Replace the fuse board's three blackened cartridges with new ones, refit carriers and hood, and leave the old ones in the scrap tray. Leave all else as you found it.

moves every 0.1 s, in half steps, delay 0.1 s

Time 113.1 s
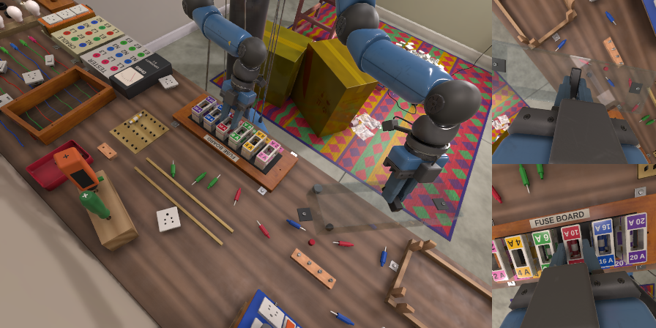C558 R503656382478594473422500563033e474608465 L598623306504594466401500489018e580579403

R500504502
R500498502
hold
hold
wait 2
R500498500500500498510
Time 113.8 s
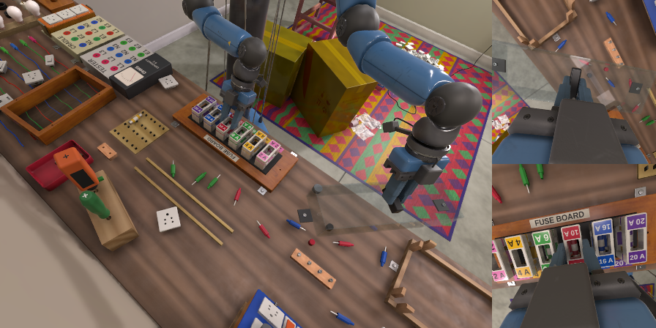C558 R503656382478594473422500563033e474608465 L598623305504594467401500489018e580579403

R500498500500500498508
hold
hold
hold
hold
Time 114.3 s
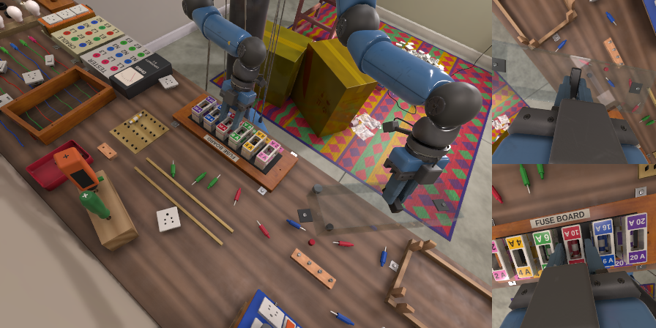C558 R503655382479594473422500563041e474608465 L598623305504594467401500489018e580579403

R500490502
R500474502
R500458502
R500446502
R516446490502500500500
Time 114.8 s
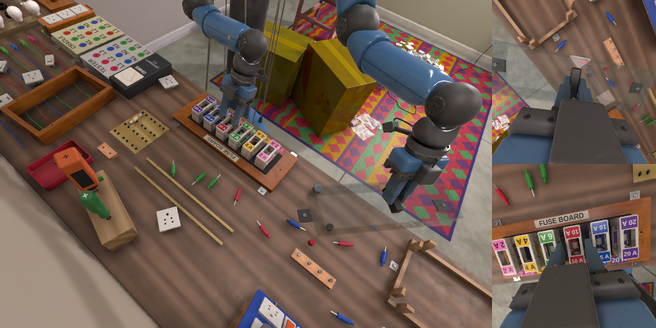C558 R503647382479594473422501563041e475608464 L598623305504594467401500489018e580579403

R541458467504500499500
R563476450506500497503
R575490442507500495500
R570504445507500493500
R557522455505500495500
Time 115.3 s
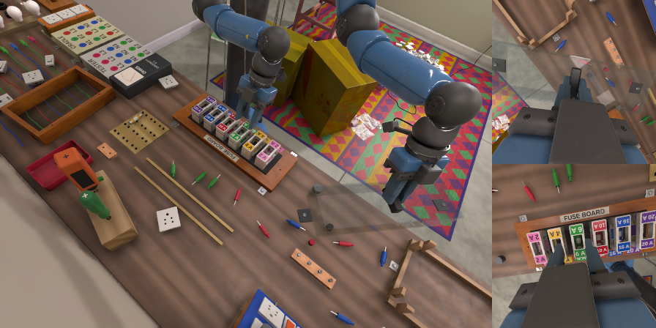C558 R519642369482596479422499563044e486598448 L598623305504594467401500489018e580579403

R538532473503500496500
R518532490
R504524499
hold
hold
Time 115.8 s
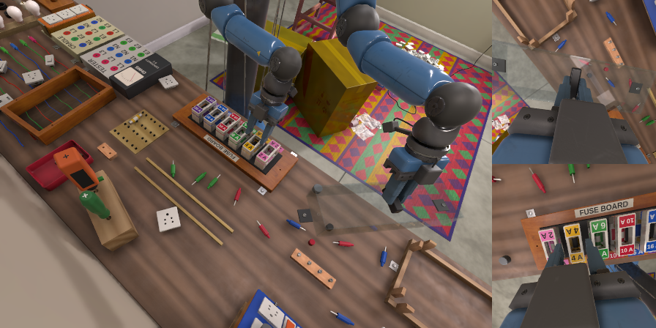C558 R524649365483596480422500563044e490594443 L598623305504594467401500489018e580579403

hold
hold
hold
hold
R500514502
R500530502
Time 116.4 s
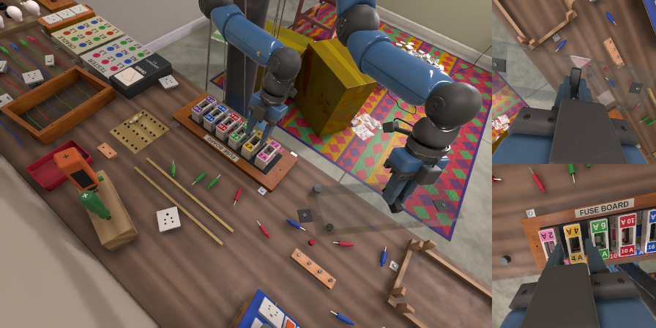C558 R524649365483596480422500563044e490594443 L598623305504594467401500489018e580579403

R500532502
R500526500
R500514500
hold
hold
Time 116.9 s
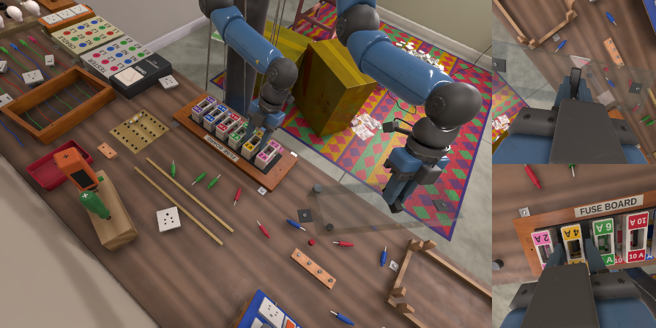C558 R524656365483596480422500563044e490594443 L598623305504594467401500489018e580579403

R500500502500500500460
R500500502500500500460
R500498502500500500460
hold
R500500500500500498490
R500500500500500498490
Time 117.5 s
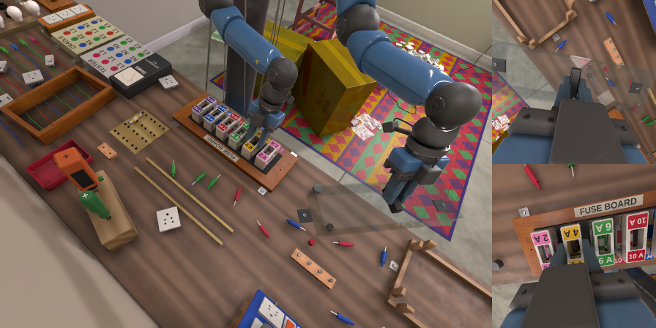C558 R524656365483597480422500563033e490594443 L598623305504594467401500489018e580579403

R500498500500500500490
hold
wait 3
R500494500
R500488500
R500480500
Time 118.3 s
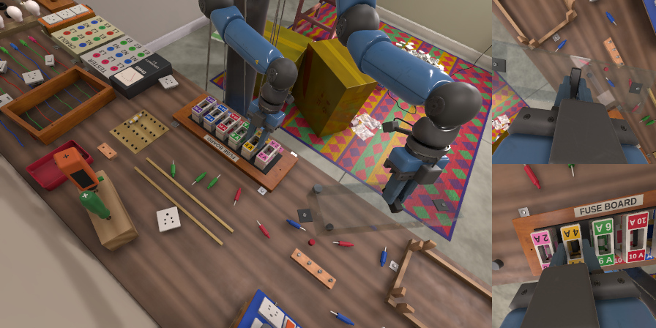C558 R524656365483597480422500563033e490594443 L598623305504594467401500489018e580579403

R500472502
R500470502
R499480504
R500488502
hold
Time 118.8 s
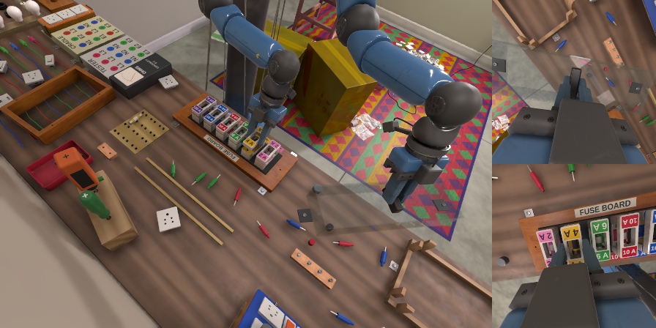C558 R524650365484597480422500563033e490594443 L598623306504594467401500489018e580579403

hold
hold
hold
R494478501
R482462498
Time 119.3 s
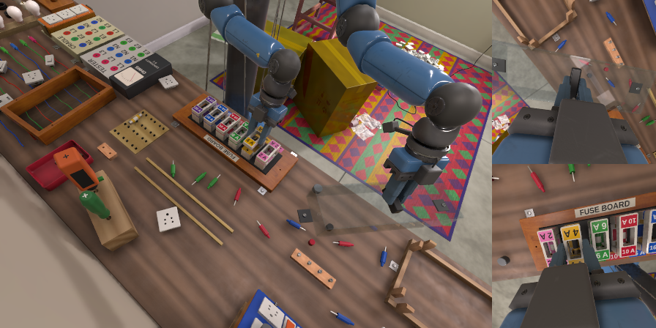C558 R524648365483597480422500563033e490594443 L598623305504594467401500489018e580579403

R451470487
R420486477
R405498473
R401506474
R401508474
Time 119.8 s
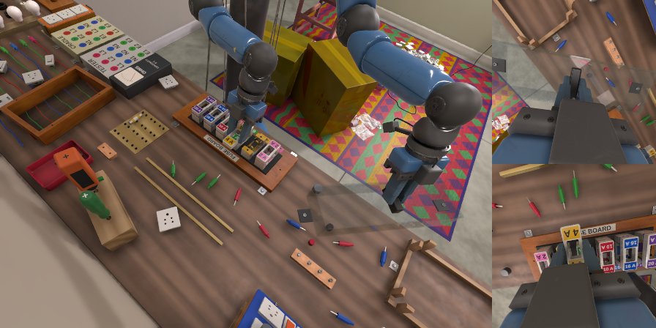C558 R504645359484597480422500563033e480597443 L598623305504594467401500489018e580579403

R403506474
R403506472
R403506472
R403506474
R403506474
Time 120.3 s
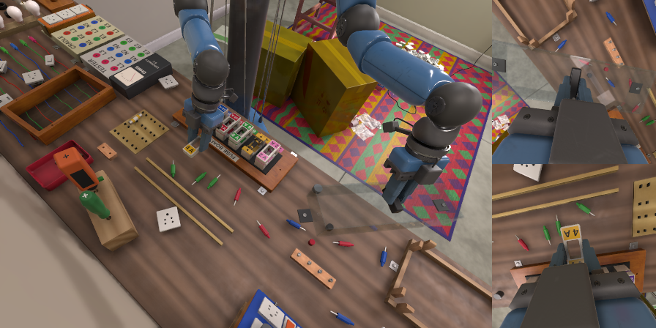C558 R477647351484597480422500563033e469598441 L598623305504594467401500489018e580579403

R403506472
R405508473
R405512475
R411522475
R438544483
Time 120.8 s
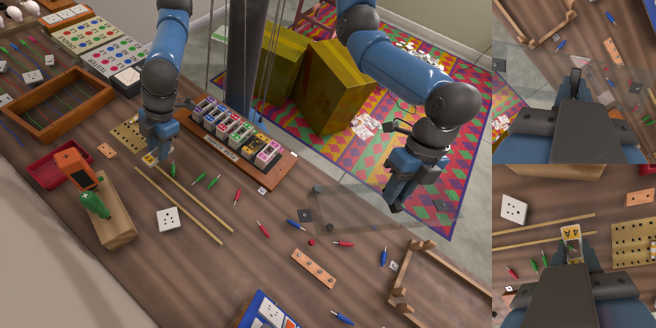C558 R451651344484597480422500563033e459595436 L598623305504594467401500489018e580579403

R469566494
R490562499
R500546500
R502532502
R502522502
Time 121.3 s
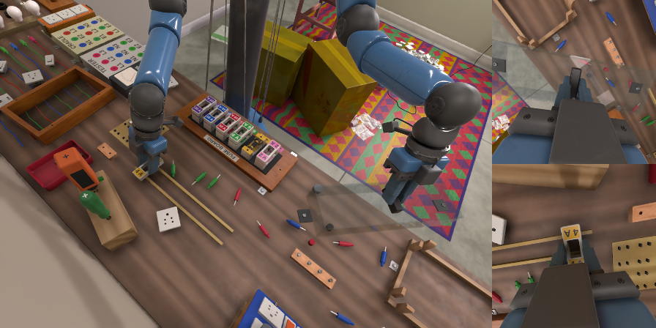C558 R446666343483597480423500563033e458593433 L598623305504594467401500489018e580579403

hold
hold
hold
R502508502500500500513
hold
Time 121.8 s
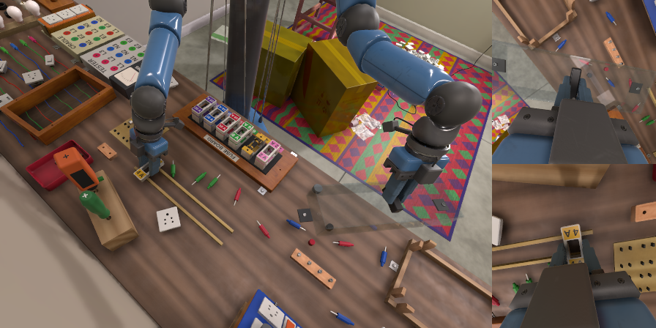C558 R446666343483597480422500563033e458593433 L598623306504594467401500489018e580579403

hold
hold
R500506502
hold
R500492502
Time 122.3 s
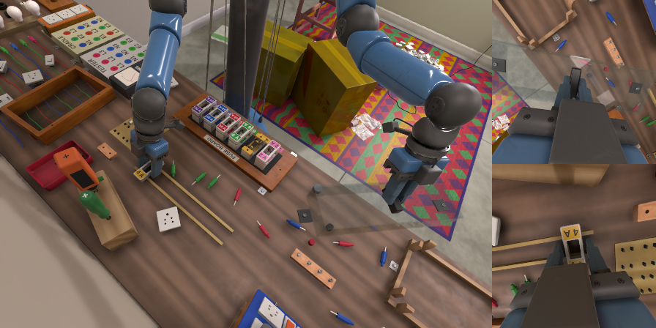C558 R446667343483597480422500563046e458593433 L598623305504594467401500489018e580579403

R500472502
R504450503
R517426506498500502500
R537416511495500503478
R564434519491500507500
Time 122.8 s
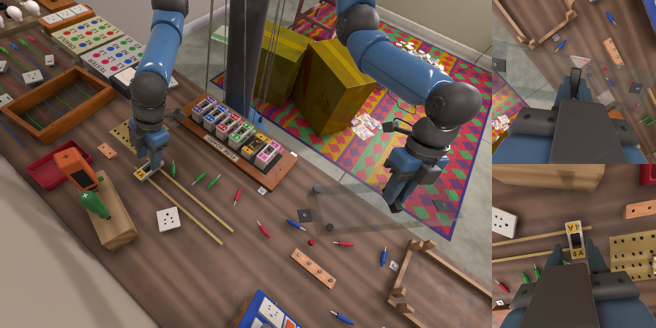C558 R450652344482596478422500563046e460596437 L598623305504594467401500489018e580579403

R587464526486500512500
R601482530484500514500
R603486529484500512500
R603488529484500512500
R601490528484500512500
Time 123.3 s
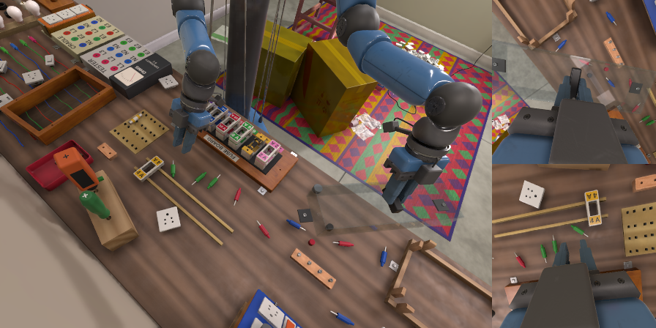C558 R477646351471589465422500563024e471602448 L598623305504594467401500489018e580579403

R601490530484500512500
R601488530484500512500
R603488530484500512500
R603488529484500512500
R601488528484500512500
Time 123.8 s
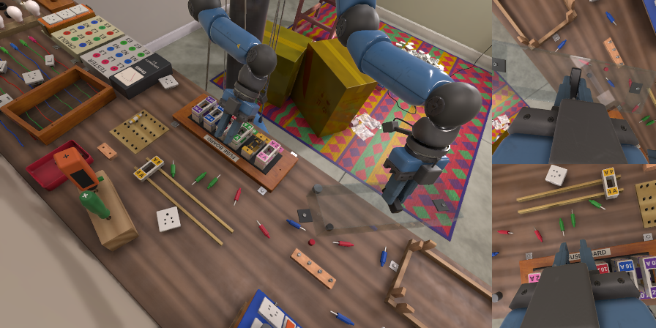C558 R505643359461579452423500563024e483602453 L598623305504594467401500489018e580579403

R597494530486500512500
R578522523489500509500
R554550516491500505500
R525558510
R506552503500498500500
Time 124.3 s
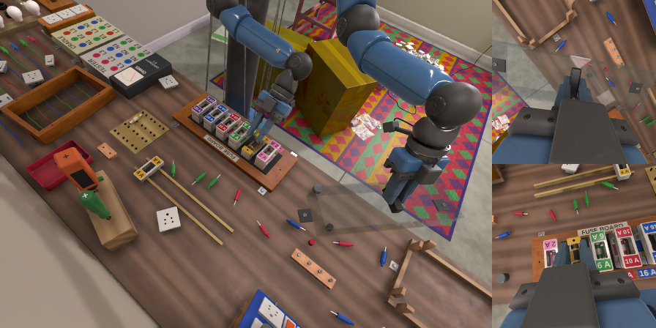C558 R523651364455570445423500564024e495597453 L598623305504594467401500489018e580579403

R500542502
R498530502
R500514502500500500500
hold
hold
